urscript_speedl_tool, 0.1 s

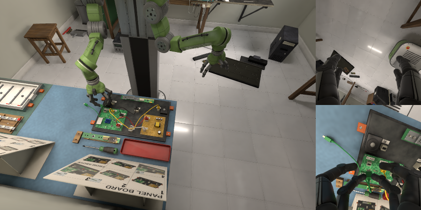R -323 729 498, 2 98 -17, 98 1 17, 44, tips 18 -30 130, 18 30 131, -18 14 145, -18 -13 145. L 356 649 697, 23 96 14, -95 25 -20, 126, tips 18 74 147, 18 -74 147, -18 -74 147, -18 74 147. Base. Camera 825, 1 83 55, 100 -1 0

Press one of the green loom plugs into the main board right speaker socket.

speedl(in_tool([0.017, 0.014, 0.057, 0.22, -0.43, 0.68]), a=5) # right
rq_move(166) # right
set_thumb([0.000, 0.000, 0.000]) # right
set_index([0.000, 0.000, 0.000]) # right
set_middle([0.000, 0.000, 0.000]) # right
set_ring([0.000, 0.000, 0.000]) # right
speedl(in_tool([0.000, 0.000, 0.000, 0.00, 0.00, 0.00]), a=5) # left
rq_move(0) # left
set_thumb([0.000, 0.000, 0.000]) # left
set_index([0.000, 0.000, 0.000]) # left
set_middle([0.000, 0.000, 0.000]) # left
set_ring([0.000, 0.000, 0.000]) # left
set_base([0.000, 0.000, 0.00])
